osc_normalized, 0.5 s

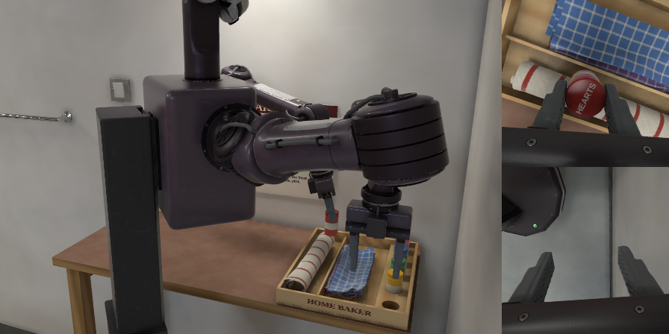R 302 -269 241, -1 0 -100, 75 -66 -1, 66. L 466 173 157, 23 -11 -97, -44 -90 0, 37. Base. Camera -194 -948 672, 33 90 -28, 94 -35 0

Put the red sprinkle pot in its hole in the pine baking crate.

[0.001, -0.002, 0.000, 0.000, 0.000, 0.000, -0.19, 0.087, -0.453, -0.009, -0.006, -0.003, -0.031, 0.37, 0.000, 0.000, 0.000]
